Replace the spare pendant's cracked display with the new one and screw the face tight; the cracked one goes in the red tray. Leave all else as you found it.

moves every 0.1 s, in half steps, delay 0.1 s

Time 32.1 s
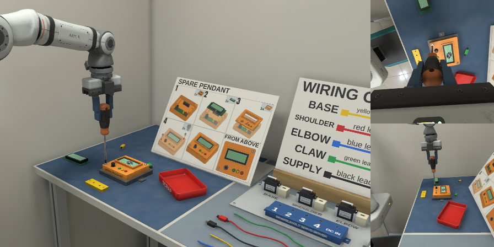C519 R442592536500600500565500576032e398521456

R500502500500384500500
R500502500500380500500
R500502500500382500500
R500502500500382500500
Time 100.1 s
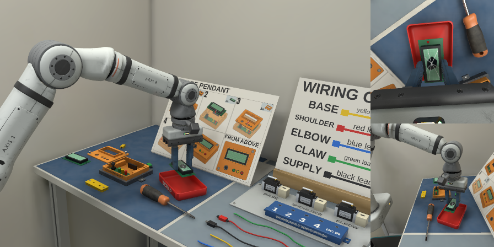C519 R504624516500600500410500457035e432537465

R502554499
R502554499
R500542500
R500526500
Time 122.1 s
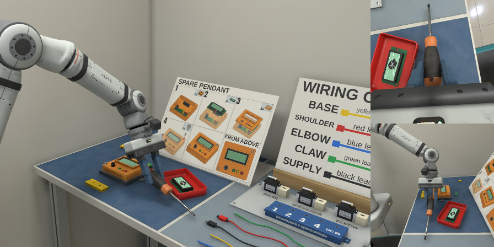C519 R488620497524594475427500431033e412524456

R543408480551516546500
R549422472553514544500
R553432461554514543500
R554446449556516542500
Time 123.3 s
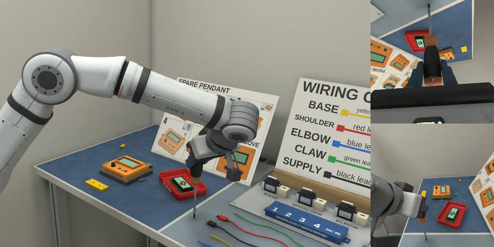C519 R512599472466568564412501453033e442535432

R498508501498500501500
hold
hold
R498506501496500498506
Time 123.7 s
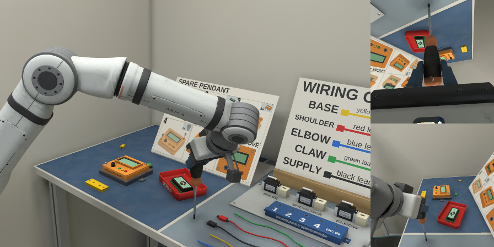C519 R512599472466568565412501453033e442535432

R498506501490500498500
R500508500478500490500
R502508499467500483500
R502510499458500478506
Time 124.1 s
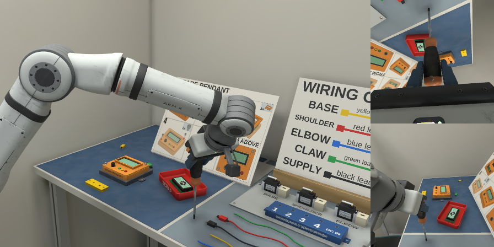C519 R512600472471578555412500453033e439533434

R502512499454500476500
R502512499451500473500
R503510497451502473500
R502508496453502475506
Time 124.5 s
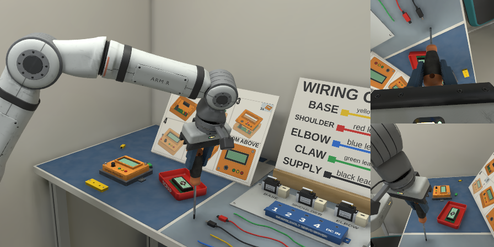C519 R512601472486596526412500453032e431529439

R505506496457500476500
R503506497466500481500
R503506497476500486500
R503506497486500493500
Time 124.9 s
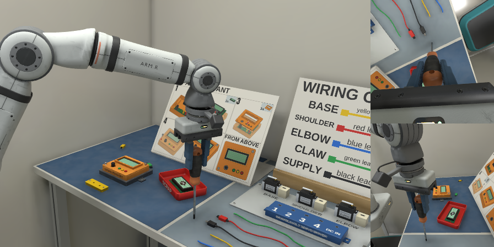C519 R513601471499600502412500453032e426527443

hold
hold
hold
R500482500499500498490
R500458500
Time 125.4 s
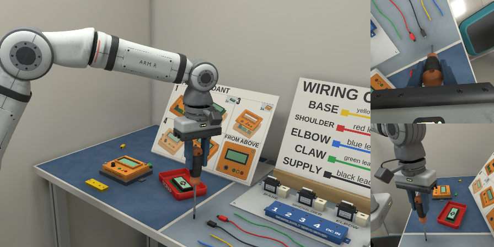C519 R513601471500600500412500453032e425527443

R497438503500498500500
R494438505501496502500
R480454520501484502500
R461472538500468500500
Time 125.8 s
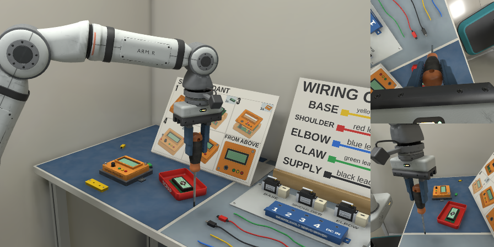C519 R512589472500600500413500450032e423526443

R442486559500452500500
R429496575500440500500
R420500582500432500500
R417500585501430502500
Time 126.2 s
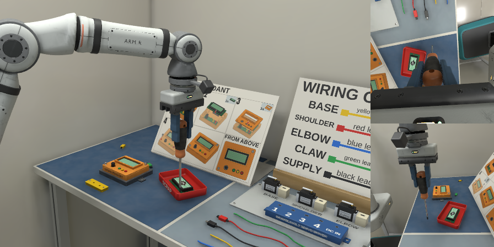C519 R499587486500600499438500421032e414523446

R419498584501430502500
R419498584501430502500
R417498585501432502500
R417500585501432502500
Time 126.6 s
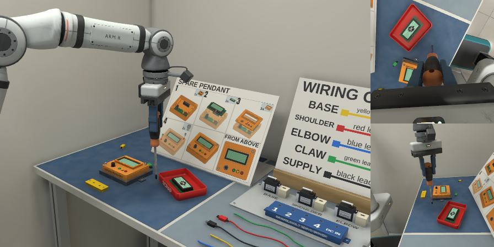C519 R481586504500600499487499401032e407521449

R417500585500430500500
R419498584502430499500
R419498584501430502500
R420498582501432502500
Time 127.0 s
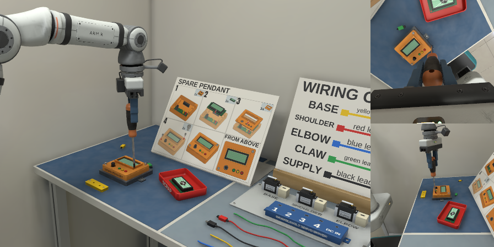C519 R463586523501600499538499408032e403521453

R428500576501440502500
R439500564501448502500
R458506543501464502500
R476510525501480502500
